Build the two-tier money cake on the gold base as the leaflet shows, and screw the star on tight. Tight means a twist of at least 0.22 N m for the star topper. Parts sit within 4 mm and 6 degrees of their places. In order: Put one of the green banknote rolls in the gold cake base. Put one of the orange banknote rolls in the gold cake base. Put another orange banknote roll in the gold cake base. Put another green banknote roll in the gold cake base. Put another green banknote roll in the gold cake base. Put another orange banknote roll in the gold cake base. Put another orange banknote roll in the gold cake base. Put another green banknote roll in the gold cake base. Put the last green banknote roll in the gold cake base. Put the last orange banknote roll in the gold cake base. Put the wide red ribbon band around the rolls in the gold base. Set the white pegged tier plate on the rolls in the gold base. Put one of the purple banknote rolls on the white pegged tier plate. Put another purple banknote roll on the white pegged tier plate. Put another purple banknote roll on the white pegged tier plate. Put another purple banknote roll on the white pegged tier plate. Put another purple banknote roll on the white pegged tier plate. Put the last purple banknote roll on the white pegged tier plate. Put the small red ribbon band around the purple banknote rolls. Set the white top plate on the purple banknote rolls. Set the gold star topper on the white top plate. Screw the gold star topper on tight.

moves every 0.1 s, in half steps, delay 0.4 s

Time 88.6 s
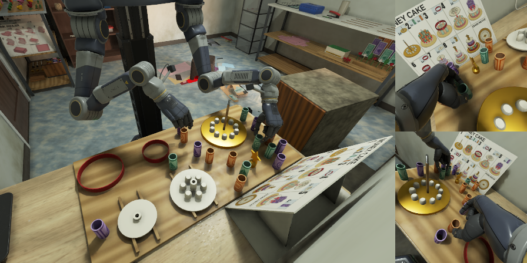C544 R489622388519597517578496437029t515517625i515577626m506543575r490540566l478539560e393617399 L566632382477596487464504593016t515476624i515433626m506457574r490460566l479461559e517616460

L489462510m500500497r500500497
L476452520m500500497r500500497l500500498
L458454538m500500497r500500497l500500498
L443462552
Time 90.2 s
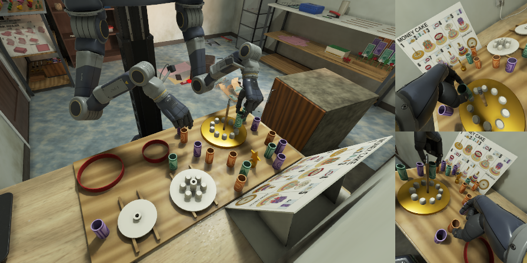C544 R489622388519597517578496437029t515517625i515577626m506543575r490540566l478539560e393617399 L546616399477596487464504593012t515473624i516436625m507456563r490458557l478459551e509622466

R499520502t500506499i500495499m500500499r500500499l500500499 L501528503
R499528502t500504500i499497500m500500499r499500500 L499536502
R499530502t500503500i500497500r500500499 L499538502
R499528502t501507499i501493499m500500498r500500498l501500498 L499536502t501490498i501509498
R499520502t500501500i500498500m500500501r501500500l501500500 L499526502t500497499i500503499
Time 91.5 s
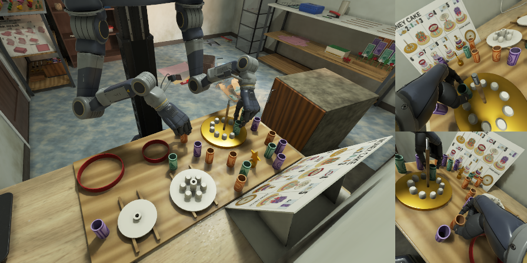C544 R489632388519597518578496437015t515526624i515568625m506543574r490540566l479539559e390621407 L546628399477596487464504593017t515476624i516433625m507455563r490457556l478459551e505625472

R502474501t501514496i502484496l501500497 L505480499500498500500t500501500i499498500m500500506r500503504l501501505
R515460502m500500497r500500497 L519466495500492500500m500500505r500502504
R533452504500502500500t501514496m500500497r500500497l501501497 L537456490500486500500t500502500i500498500m500501504
R560456506500506500500i502487496m500500497r500500497e558458435 L557452483500480500500i500498500m500500502l500500502
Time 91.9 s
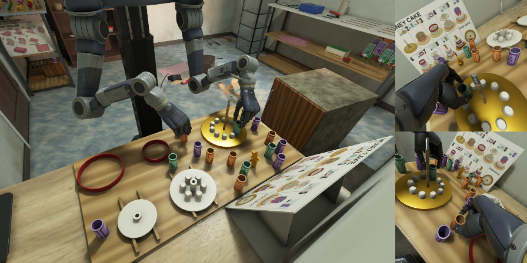C544 R489632388519597517578496437013t515528625i515568626m506543574r490540566l479539560e390621407 L546628399477596487464504593021t515479624i516429625m507456566r490458558l478459553e505625472

R582464508500508500500m500500497r500500497l500500498 L570452477500474500500t500503500i500497500r500500502
R597468510500510500500m500500497r500500497l500500498 L578456475498470499500t500502500r500499501
R601470510501510498500 L580464476499470497500t500502500i500498500m500500501r500499501
R601470510499510497500m500500497r500501497l500501498 L576480479501470498500
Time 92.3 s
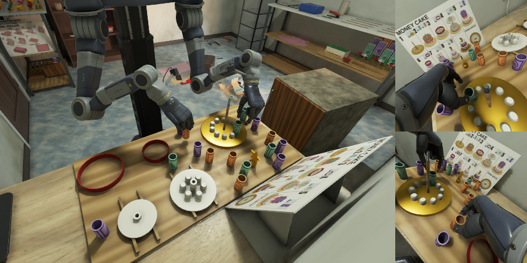C544 R492624388519597517577496436011t515528624i515565625m506543570r490540562l479539556e395617399 L551621398478596486458504591023t515480624i515427625m507456573r490461564l479461558e509622467

R601470510498510499500e594446487 L566494480500472500500t500502500i500498500
R597472510498510499500e592444495 L550502484498480499500i500499500
R586474508499510497500m500501498r499501499l500501499e580452507 L532506489499488497500
R564482506499508497500 L514504497499494497500
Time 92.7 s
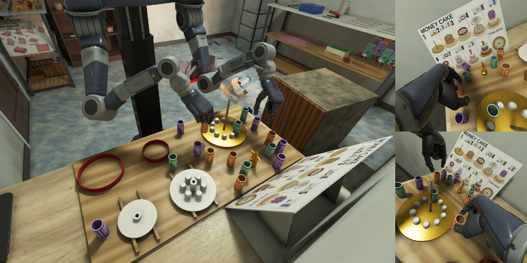C544 R513617390520597517573497431011t515529624i515565625m507543567r490540559l479540553e415607389 L568612392481596482440504580027t515482624i515424625m507456574r490460565l479461559e517615459

R540488503
R516494500498502499500t500514496m500501499r500502499
hold
hold
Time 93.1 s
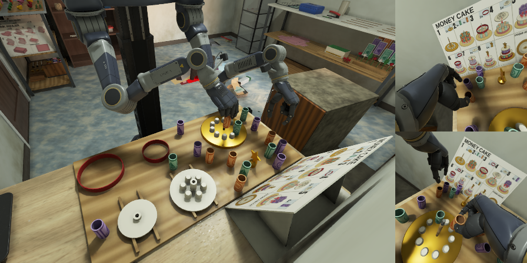C544 R534611392521597515568497426011t515529624i515565625m507544564r490541557l479541552e435595388 L580613389484596479429503570029t515484624i515423625m507456575r490460566l479461560e521611455

hold
hold
L497498501
hold
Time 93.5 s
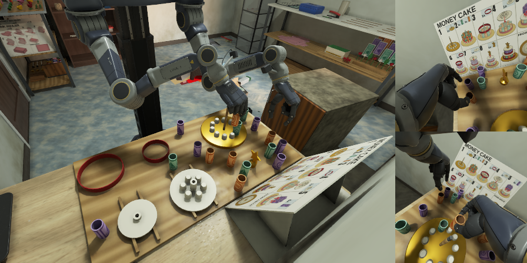C544 R540609393522597514566496425012t515529624i515565625m507545563r490543556l478542551e440592389 L580613389485597479428504569029t515484624i515423625m507456575r490460566l479461560e521611456

hold
L496498500
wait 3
R482502498 L488492512502502501500
R463506496500498500500 L477488526505504503500
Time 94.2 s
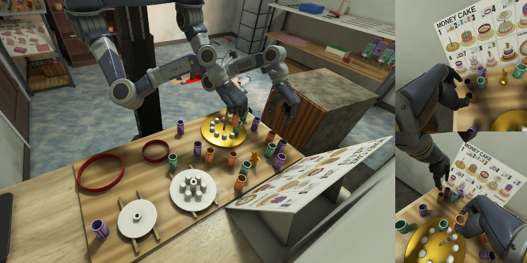C544 R540610393522597514566496425012t514529624i515566625m507545563r490543556l478542551e440592389 L580613388485597479428504570029t515484624i515423625m507456575r490460566l479461560e521611456

R435512495500494500500 L460480546510506506500
R414520495500490500500t501510497i501490497e423542488 L448472562514510508500
R401524493500490500500t500503499i500496499e411546492 L447462564517512506500
R401522493502490501500t500499500i500501500 L452458555520514503500
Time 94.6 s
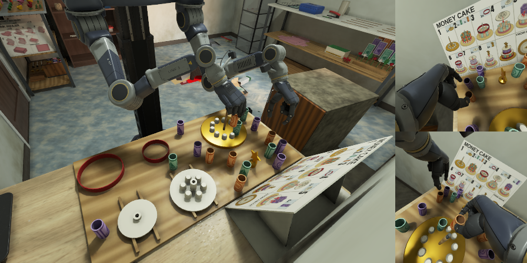C544 R538610392522597514566496425012t514529624i515566625m507545563r490543556l478542551e439593389 L579612390484597480429503570029t515484624i515423625m507456575r490460566l479461560e521611456

R428516496502492501500t500498500i500502500 L469464535515512498500
R459510498t500497500i500503500 L488476516509506496500
R474508500500496500500t500497500i500503500 L495482509508504498500
R475506499 L496484507505504499500
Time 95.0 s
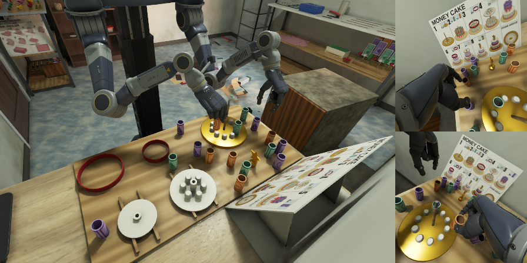C544 R519615391521597515571495429013t514528624i515566625m507545563r490543556l478542551e423602387 L568606402479597491434493575029t515484624i515423625m507456575r490460566l479461560e521612457

R473504498500498500500m500499505r500499502l500499503 L494482506504504498500
R473504498t501499500m500499506r500498506 L496474502503504495500e524486503
R475506499500498500500t501499500m500500506r500499504 L499464497501506491500e565482540
R474506500499496502500m500500506l501498503 L497478505503504495500e595478582
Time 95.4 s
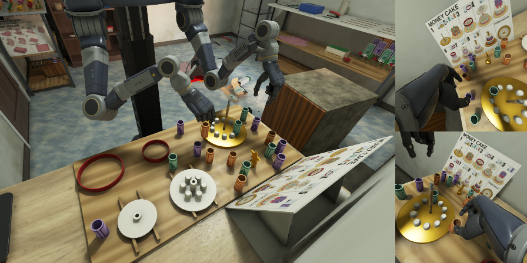C544 R511617390521596516573496432018t514525624i515569625m507545563r490543556l478542551e413608389 L566601406481598499437488577029t515484624i515423625m507456575r490460566l479461560e524609455

R459508498501496503500t500494500i500505500m500499505r500498504l501498503 L491496515509504501500e583476579
R432514496500494500500l501499503 L491494515512504500500e549476539
R423518495500492500500t500494500i500505500 L490484508507504497500e522480506
R439512496500494500500i500503500m500500501r500500502l500500502 L492488502
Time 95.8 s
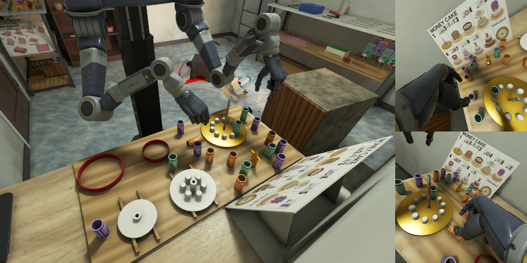C544 R505619389521596517574496433019t515523624i515571625m507544569r490541561l478540554e408611391 L565595406486599502440490579029t515484624i515423625m507456575r490460566l479461560e531606458

R466506498500496500500
R488502500r500501501
Rr500501501l500500501
hold
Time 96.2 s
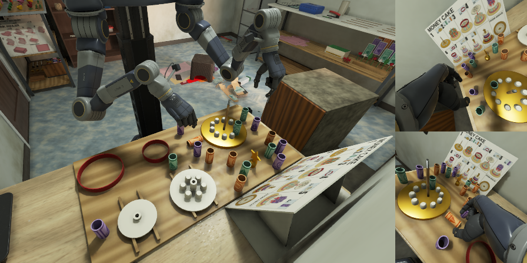C544 R491622388520597517577496436027t515518624i515576625m507543573r490539564l479539558e396616397 L564593409487599509442485580029t515484624i515423625m507456575r490460566l479461560e543601468

hold
hold
hold
R498502499504502498500
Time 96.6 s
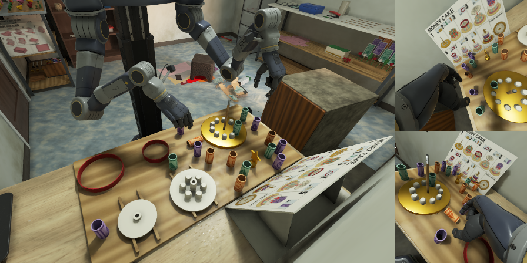C544 R489622388519597518578496437029t515517624i515577625m507543574r490540566l478539559e393618400 L564594409487599509442485580029t515484624i515423625m507456575r490460566l479461560e543601468

R500506496507506493500t500501500i500499500
R502508492512510484500e484518535
R502512489515514479500e481526550
R502516489516516474500e485530566
R502516489517516473500i500499500
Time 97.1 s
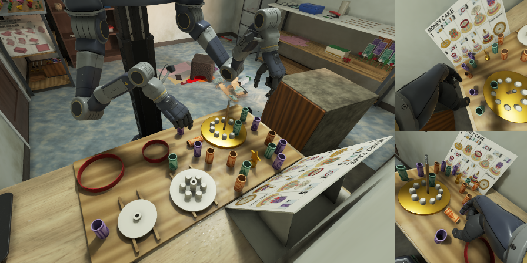C544 R489623388521596519577496437029t515516624i515577625m507543574r490540566l478539560e393618400 L564594409487599509442485580029t515484624i515423625m507456575r490460566l479461560e543601468

R503516488515516472500t500501500
R503516488515516472500
R504518490513514471500t501505500i501495500r500500499l501501499
R505516489513514471500t500501500i500499500r499500500l501500500
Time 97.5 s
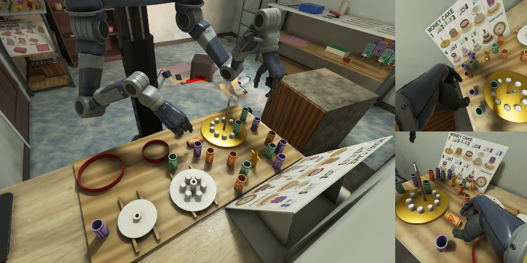C544 R491625385539588527569492428028t515517624i515576625m507543574r490540566l478539560e390623411 L564594409487599509442485580029t515484624i515423625m507456575r490460566l479461560e543601468

R505516489511514471500t500504500i500496500r500500499
R504514490509514473500t500499500i500502500r500500501
R501512494507510481500
R499508497503506488500i500502500
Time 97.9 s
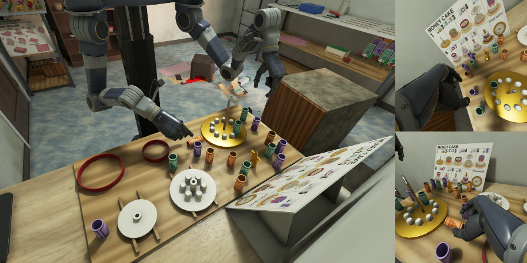C544 R492629383560574531558486420024t515520624i515573625m507543574r490540566l479539559e391629430 L564594409487599509442485580029t515484624i515423625m507456575r490460566l479461560e543601468

R498502499501504494500
hold
hold
hold
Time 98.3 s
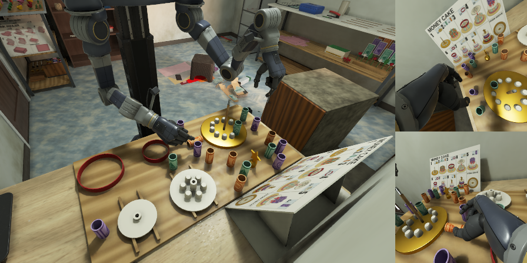C544 R494631381574561529549483414024t515520624i515574625m507543574r490540566l479539560e397630445 L564594409487599509442485580029t515484624i515423625m507456575r490460566l479461560e543601468

hold
hold
hold
R499500502
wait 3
R500506504i500499500
R499514506501502498500t500501500
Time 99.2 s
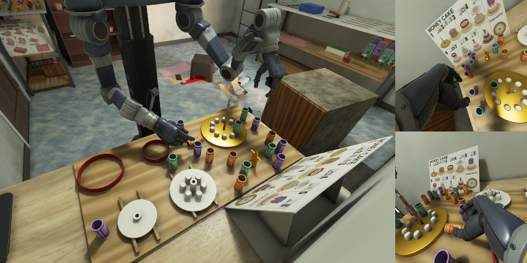C544 R494631381575560529547483414025t515519624i515575625m507543574r490540567l479539560e399630448 L564594409487599509442485580029t515484624i515423625m507456575r490460566l479461560e543601468

R499524506501506498500t500505499i500495499r500500499l500500499
R500532504498506499500t500502500i500499500l500501500
R500534504t500504500i500496500
R498532503500502500500t500498501i500501501
R499524502t500499500
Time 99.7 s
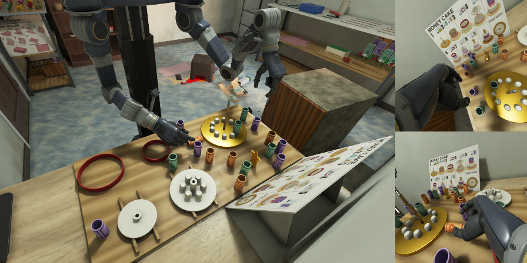C544 R494633381575559529547483413025t515519624i515574625m507543574r490540567l479539560e400630450 L564594409487599509442485580029t515484624i515423625m507456575r490460566l479461560e543601468

R499516502t500503500i500496500
R497506501t500505500i500494500l500499500
R497502501i500493499
Rt500504500i500494500
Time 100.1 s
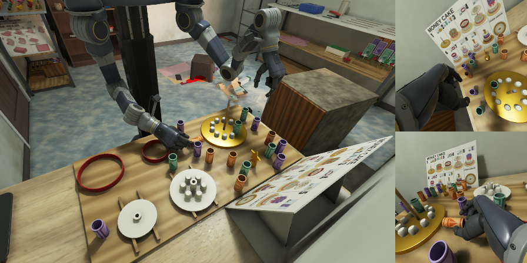C544 R495640382576559526544482412020t515523624i515571625m507543574r490540566l479540559e403629456 L564594409487599509442485580029t515484624i515423625m507456575r490460566l479461560e543601468

Rt500504500i500499500
Rt500503499i500496499
Rt500507498i501491497m500500498r500500498l500501498
R499490502t500509498i501488497m500500497r500500497l501500497
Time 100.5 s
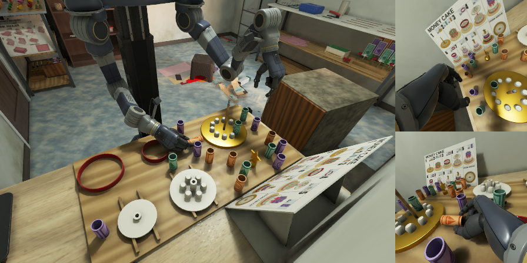C544 R495642382576559526544482412015t515526624i515567626m507543574r490540566l479539560e404629457 L564594409487599509442485580029t515484624i515423625m507456575r490460566l479461560e543601468

R497474501m500500497l501501497
R497452501t501511497m500500497r500500497l501501497
R499436502t501512497i502489497m500500497r500500497
R499426502m500500497l500500498
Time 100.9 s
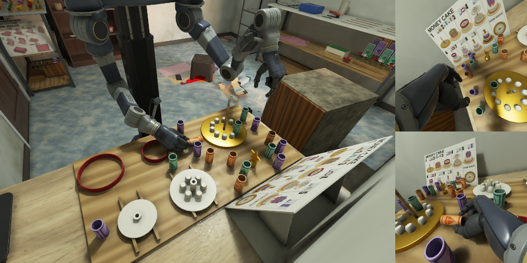C544 R495642382576559526544482412013t515527624i515565625m507543573r490540565l479539559e404629457 L564594409487599509442485580029t515484624i515423625m507456575r490460566l479461560e543601468

R497424501m500500497r500500497l500500498
R496428500498498503500t501513497i502487496m500500497l500500498e449504410
R496434500496496510500t501514497i502486496m500500497r500501497l500501498e440494384
R492444498493496519500m500500497l500501498e446480366
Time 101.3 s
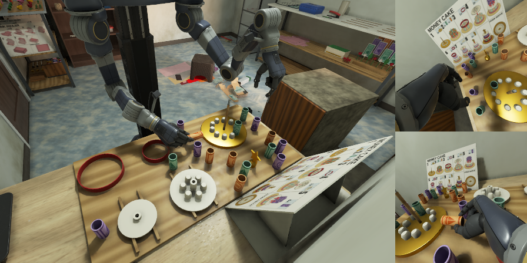C544 R495635382576559526544482412012t515527624i515564625m507544570r490540562l479540556e402629454 L564594409487599509442485580029t515484624i515423625m507456575r490460566l479461560e543601468

R494450499490494524500t501514496m500501498e467466363
R495456497488492528500m500501498r499501499l500501499
R495460497484492530500
R493466496483492532500
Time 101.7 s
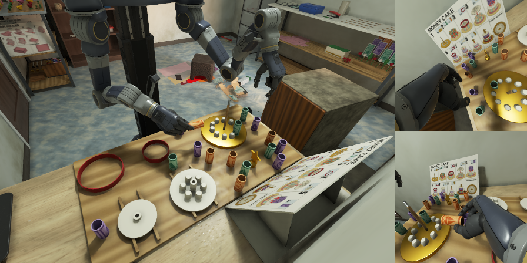C544 R494618381574563526545483413011t515528624i516564625m507544566r490540558l479540553e392630435 L564594409487599509442485580029t515484624i515423625m507456575r490460566l479461560e543601468

R493472496483492532500r500502499
R495482497482490529500
R492490498482490529500
R492494498481490531500e521448443
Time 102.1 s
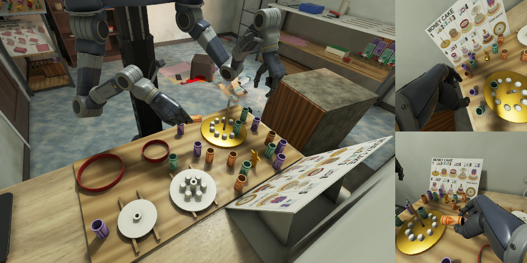C544 R493609380558579522553484417011t515528624i516564626m507545563r490541557l478542551e388621407 L564594409487599509442485580029t515484624i515423625m507456575r490460566l479461560e543601468

R494496499480490530500e522448448
R494498499478490529500
R494498499478492529500
R494500499476490528500
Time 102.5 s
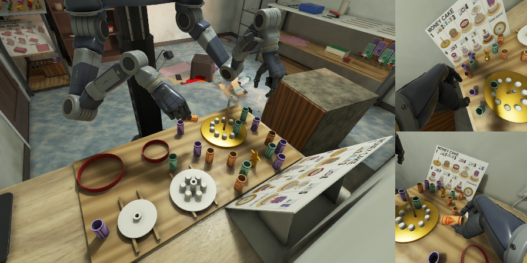C544 R491605379537592514562487423011t515528624i516564626m507545563r490543556l478542551e393610390 L564594409487599509442485580029t515484624i515423625m507456575r490460566l479461560e543601468

R494500499476490528500
R492498498476490528500
R491498499475490525500
R493500500474488524500e519462481
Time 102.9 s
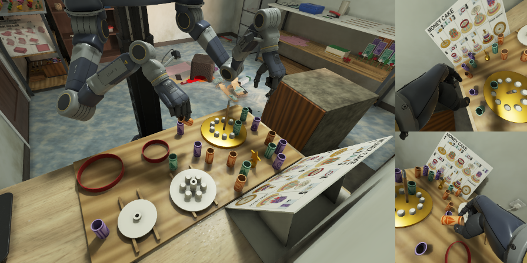C544 R489605378515599500570489429011t515528624i516564626m507545563r490543556l478542551e398599381 L564594409487599509442485580029t515484624i515423625m507456575r490460566l479461560e543601468

R493500500474488524500
R491500499474488524500
R491502499474488524500
R493504500473490521500
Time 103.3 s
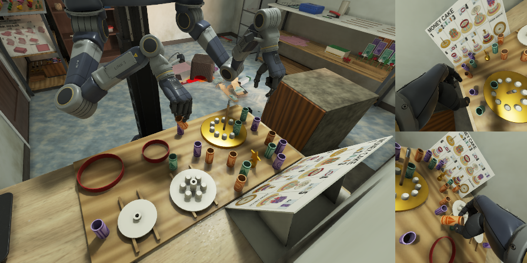C544 R487605376495598482577492437011t515528624i516564626m507545563r490543556l478542551e404592376 L564594409487599509442485580029t515484624i515423625m507456575r490460566l479461560e543601468

R493508500474490519500
R493524500479492515500
R493540500488494509500e496502500
R496556500493496503500e488514504
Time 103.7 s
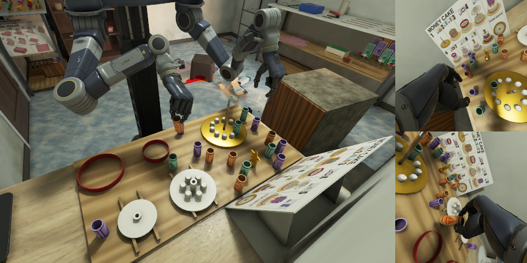C544 R485605375481590461584495446011t515528624i516564626m507545563r490543556l478542551e408584373 L564594409487599509442485580029t515484624i515423625m507456575r490460566l479461560e543601468

R497566501e485526509
R499568502500500500500e488528512
R499564502e489524510
R499552502
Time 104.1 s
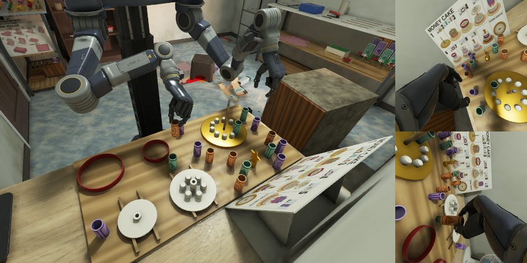C544 R483610375474581447587496451011t515528624i516564626m507545563r490543556l478542551e409583372 L564594409487599509442485580029t515484624i515423625m507456575r490460566l479461560e543601468

R497540501t501510498i501489497
R497528501t500503499i500496499
R499516502t500499500i500501500
Rt500498500i500502500
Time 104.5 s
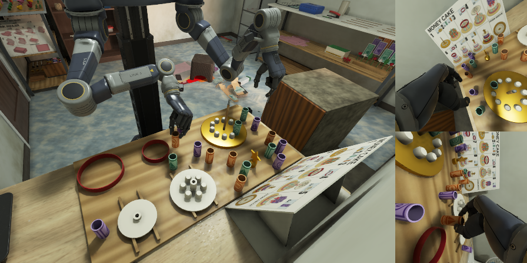C544 R483625374474580446588496452011t515528624i516564626m507545563r490543556l478542551e407588374 L564594409487599509442485580029t515484624i515423625m507456575r490460566l479461560e543601468

Rt500498500i500503500
Rt500496500i500504500
Rt500490500i500510500m500499505r500498503l501498502
Rt500492500m500498507l500499503
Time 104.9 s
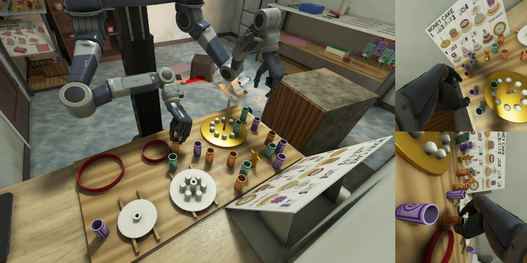C544 R483632374474580446588496452013t515527624i515565626m507545563r490543556l478542551e406591375 L564594409487599509442485580029t515484624i515423625m507456575r490460566l479461560e543601468

Rt500495500m499498507r500498507l501498506
R497494501m499500506r500500504
R497486501m499501505r500500503l500500503
R499472502m500501503r500500502l500500502
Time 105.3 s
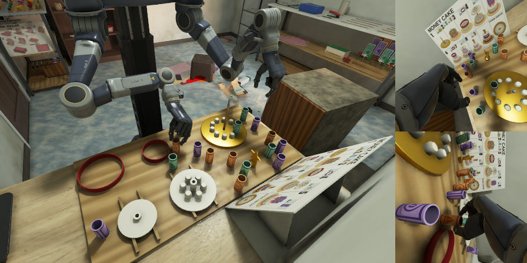C544 R483632374474580446588496452018t515524624i515569626m507545563r490543556l478542551e406591375 L564594409487599509442485580029t515484624i515423625m507456575r490460566l479461560e543601468

R499460502r500500502l500500502
R499454502m500500501r500500502
R497454501r500500502e508478491
R499462502e508480491
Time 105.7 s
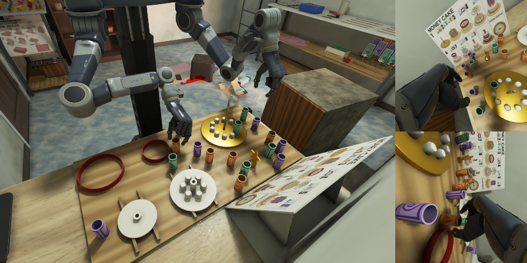C544 R483630374474580446588496452028t515517624i515577626m506543572r490541562l479539557e406590375 L564594409487599509442485580029t515484624i515423625m507456575r490460566l479461560e543601468

R497474501r500499501e505490496
Re501494498
R497496501
hold
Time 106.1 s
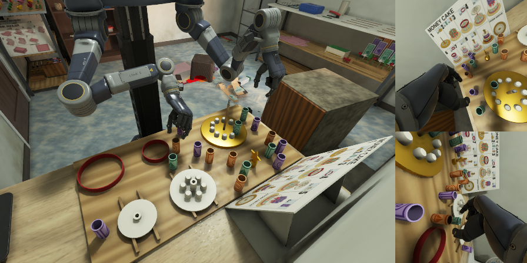C544 R483621374474580446588496452028t515517624i515577626m506543574r490541565l478539559e407587374 L564594409487599509442485580029t515484624i515423625m507456575r490460566l479461560e543601468

hold
hold
R508500498504500498500 L502506497500498500500
R521500492510500495500 L509516489496492500500
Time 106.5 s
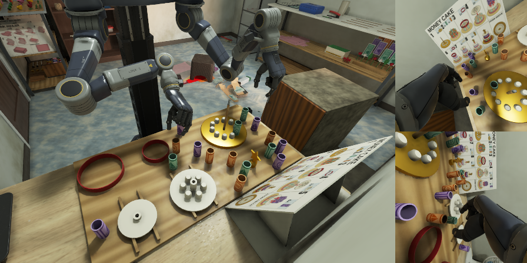C544 R483618374474580446588496452028t515517624i515577626m506543574r490540566l478539559e408585373 L564594409487599509442485580029t515484624i515423625m507456575r490460566l479461560e543601468

R541500487519498488500 L517532480490484501500
R556502481525498485500 L523544470487478502500
R564502476529498483500 L529554464485476502500
R567502475530500481500 L530558462483474501500
R568502473531500479500 L530560462482472498500
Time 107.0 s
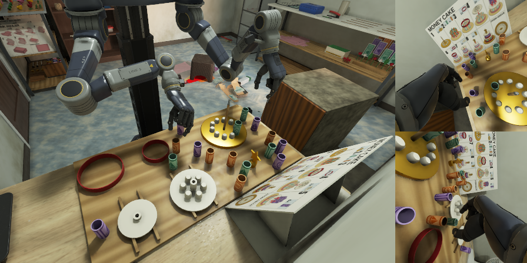C544 R486618374475582449587496452028t515517624i515577626m506543574r490540566l478539559e408586373 L565595408486599507440486579029t515484624i515423625m507456575r490460566l479461560e542602469

R569504474533498480500e521502504 L531560460483472497500
R568504473533498480500e524500503 L529556464483474497500
R569504474531498479500e529502506 L525550466483476497500
R571504473531498479500 L517536475488482497500
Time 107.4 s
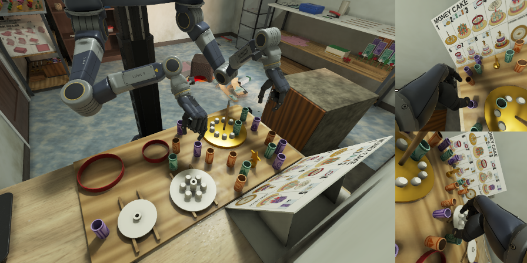C544 R500619369486593467587496451028t515517624i515577626m506543574r490540566l478539559e411588374 L571607400484599494427493568029t515484624i515423625m507456575r490460566l479461560e536609470

R569504472531498479500t500499500 L511522486492488498500
R565504474529498480500 L503510495
R558504477528500482500 L498502499
R544502485520500486500
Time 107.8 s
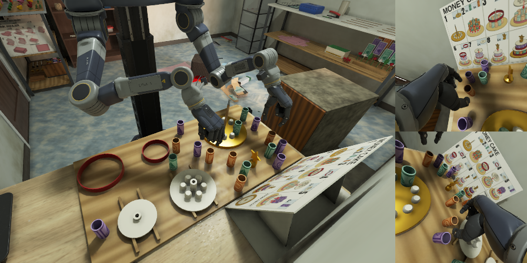C544 R516621365499600492587497452028t515517624i515577626m506543574r490540566l478539559e416588376 L578619391488597479415501553029t515484624i515423625m507456575r490460566l479461560e530614472

R527502491512500491500
R512500496506500494500
hold
hold
